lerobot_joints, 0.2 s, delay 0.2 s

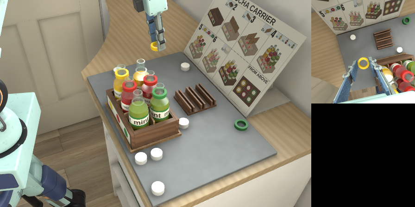R joints -49 25 -15 94 5 53 15, 471 324 191, 15 6 -99, 31 -95 -1, 39. Torso joints 400. Base. Camera 355 -557 738, 9 73 -68, 99 -12 0
{"j1.pos": -48.7, "j2.pos": 25.5, "j3.pos": -14.5, "j4.pos": 93.9, "j5.pos": 4.8, "j6.pos": 52.7, "j7.pos": 15.0, "grip.pos": 28, "t1.pos": 399.8, "forward.pos": 0.0, "left.pos": 0.0, "turn_left.pos": 0.0}

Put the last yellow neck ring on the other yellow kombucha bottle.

{"j1.pos": -47.3, "j2.pos": 10.1, "j3.pos": -16.2, "j4.pos": 108.0, "j5.pos": 1.1, "j6.pos": 54.4, "j7.pos": 12.7, "grip.pos": 21, "t1.pos": 399.7, "forward.pos": 0.0, "left.pos": 0.0, "turn_left.pos": 0.0}
